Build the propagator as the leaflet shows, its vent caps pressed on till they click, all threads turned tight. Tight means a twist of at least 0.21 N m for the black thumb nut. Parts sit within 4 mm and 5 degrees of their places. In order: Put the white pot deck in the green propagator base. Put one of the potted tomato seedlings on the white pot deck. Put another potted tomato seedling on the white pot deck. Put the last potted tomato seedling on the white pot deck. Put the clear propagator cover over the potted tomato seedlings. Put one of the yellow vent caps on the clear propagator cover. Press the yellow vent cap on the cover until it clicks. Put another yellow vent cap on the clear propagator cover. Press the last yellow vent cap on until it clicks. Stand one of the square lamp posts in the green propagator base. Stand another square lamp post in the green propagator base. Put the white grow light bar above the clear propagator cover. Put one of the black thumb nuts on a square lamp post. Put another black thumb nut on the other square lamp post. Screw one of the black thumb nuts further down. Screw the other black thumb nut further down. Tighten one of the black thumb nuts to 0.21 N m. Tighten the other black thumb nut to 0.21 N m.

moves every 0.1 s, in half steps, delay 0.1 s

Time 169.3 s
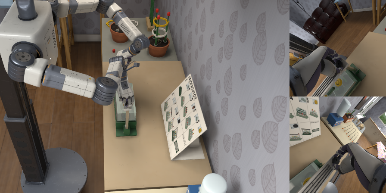C545 R501814549500600500544500410021t515529624i524565625m506565625r490543556l478542551e476743495 L492814627500600500597500476021t515471624i524436625m506435625r490457556l478458551e461734665

Re478556491
Re477554493
R500498500e480542496
hold
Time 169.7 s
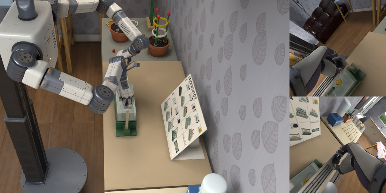C545 R501814549500600500544500410021t515529624i524565625m506565625r490543556l478542551e472753493 L492814627500600500597500476021t515471624i524436625m507435625r490457556l478458551e461734665

hold
hold
R498492501500498500500t502514496i499492498m500495498 L498492501500498500500t501486496i499507498m499506498
R498486501500490500500t500504499i500498499m500499499e511478495 L496486502500490500500t500496499i500502499m500502499
R498478501500474500500t500499500i500501500m500501500e518458482 L498476501500472500500t500501500i500499500m500499500
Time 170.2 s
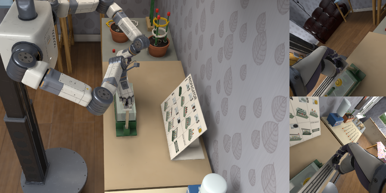C545 R501813549500600500545500411022t516529624i524565626m506565625r490543556l478542551e472752493 L492813627500600500597500477022t515472624i524435625m506434625r490457556l478458551e460734666

R497476499500452500500t500497500i500503500m500503500e517452467 L498474501500452500500t500503500i500497500m501497500
R499480498500422500500t500495500i500505500m500505500e512450446 L498480501500422500500t500505500i500494500m500495500
R500490500500398500500t500492500i499508500m500508500r500498504l500500503e505448427 L498492501500398500500t500508500i499491500m500492500r500503503l500501501
R500496500500386500500t500494500i500505500m500506500r500499504l501498505e495452411 L500498500500386500500t500506500i499494500m500495500r500502506l501502505
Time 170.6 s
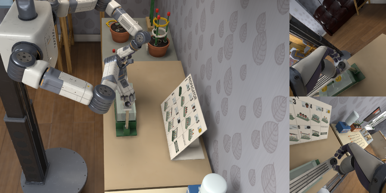C545 R501809549500600500578500438030t515524624i524570625m506569625r490543556l478542551e475742482 L492809627500600501598500519031t514476624i524431625m507430625r490457556l478458551e455733672

R498500501500382500500r500498507l501497506 L500500500499382498500r500501505l501502504
R499500498500382500500l500499503 L500500500499382498500r500500503l501501506e425486561
R497500499500382500500r500499505l500500502 L498500501499382498500r500500502
R497500499501384502500r500500502l500500502e481436434 L500500500497382499500r500500502l500500504
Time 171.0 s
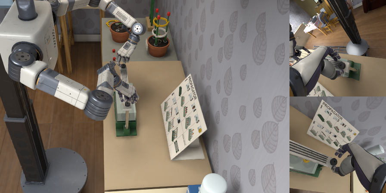C545 R501809549500600499598500517039t515520624i524574626m506574625r490540563l478540557e472732464 L492809627500600501551499586040t514481624i523426625m507426625r490459562l479461557e440731684

R500500500501388502500r500500502 L498500501497388499500r500500502l500500502
R503498501503410501500e503426492 L499500503497410499500r500500502
R503500501503432501500 L500500500499432498500r500500502
R503500501503446501500l500499501 L502502499500446500500r500500502
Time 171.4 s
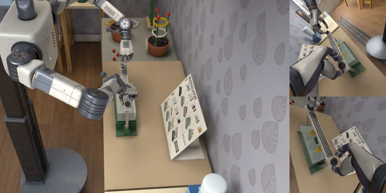C545 R500809549500600500562500578039t515520624i524574626m506574625r490540566l478540559e472717461 L492809627500600500481500598040t514481624i523426625m507426625r490460564l478461559e427727690

R501504502501448502500e528398576 L500504500500448500500
R507498501501460497500e525394594 L500500500500456500500
R510494502502476495500 L498498501499472498500
R498496501500484500500l501500500 L498498501499484498500
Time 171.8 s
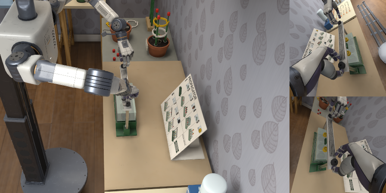C545 R502809549502600501534499594039t515520624i524574626m506574625r490540566l478539559e476699475 L492809627500600500450500586040t514481624i523426625m507426625r490460566l478461559e422726692

R496500500499486503500e504484527 L499500498500488500500
R499500498499486503500 L501500497501488502500
R501504497499484503500e501508497 L502500499500486500500
R500504496498484501500 L500500500500486500500
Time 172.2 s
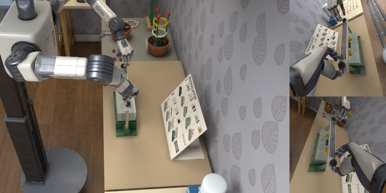C545 R501808550501600501526499597039t515520624i524574626m506574625r490540566l479539559e476697478 L492809627499600500442500581040t514481624i523426625m507426625r490460566l478461559e421725693

R498502496498486501500 L498502501500488500500
R498500501498486501500 L498500501500488500500
R501500502500486500500 L500500500500488500500
R500500500500488500500 L500500500500488500500
